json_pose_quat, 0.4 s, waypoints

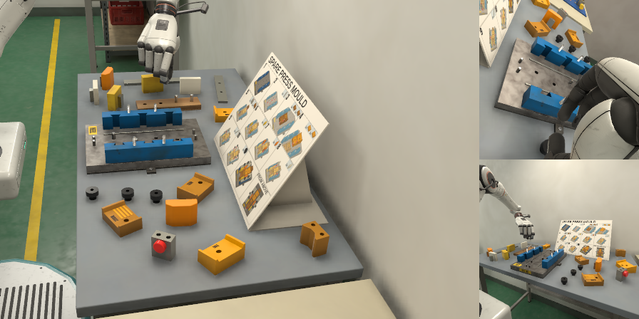R 596 188 117, -4 -7 -100, -31 -95 8, 9, tips 24 45 154, 25 89 157, 9 62 105, -14 57 94, -30 56 85. Base. Camera 409 -1280 750, 24 82 -52, 97 -25 6
{"arm": {"position": [0.596, 0.188, 0.117], "rotation": [0.038, 0.987, -0.156, -0.014], "gripper": 0.009, "thumb": [0.024, 0.045, 0.154], "index": [0.025, 0.089, 0.157], "middle": [0.009, 0.062, 0.105], "ring": [-0.014, 0.057, 0.094], "little": [-0.030, 0.056, 0.085]}, "base": [0.000, 0.000, 0.000]}

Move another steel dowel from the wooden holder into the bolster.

{"arm": {"position": [0.631, 0.253, 0.063], "rotation": [0.028, 0.999, -0.041, -0.003], "gripper": 0.010, "thumb": [0.024, 0.043, 0.154], "index": [0.025, 0.087, 0.156], "middle": [0.009, 0.061, 0.105]}}
